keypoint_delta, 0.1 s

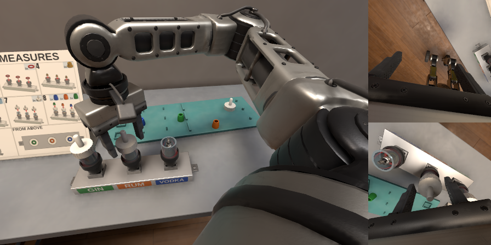R -130 270 247, 0 100 0, -65 0 -76, 60. L -473 105 10, 0 100 0, 68 0 74, 110. Base. Head -47 41. Camera 1284, 0 65 76, 100 0 0

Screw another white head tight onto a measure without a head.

R500500500464499517536499482 B500500500
